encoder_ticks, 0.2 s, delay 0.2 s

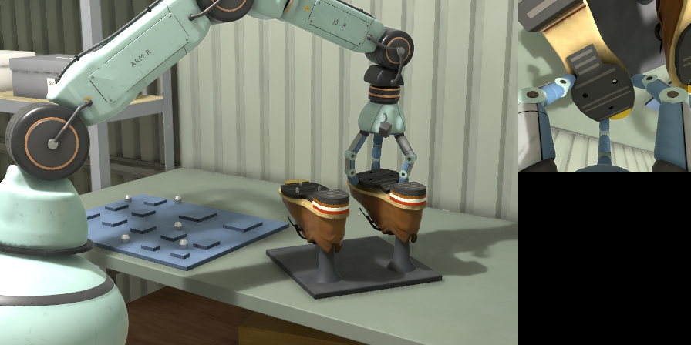R joints 30 39 66 11 68 -126, 525 -288 947, 3 8 -100, -3 100 8, 90, tips 0 -55 147, 46 25 147, -45 25 146. Torso joints 232. Base. Camera -780 -982 1295, 78 59 -23, 60 -80 -1
2395,2493,2801,2168,2820,616,90,0,-55,147,46,25,147,-45,25,146,232,0,0,2048

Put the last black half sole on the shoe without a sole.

2393,2496,2798,2164,2822,620,99,0,-60,147,50,27,147,-49,28,146,232,0,0,2048
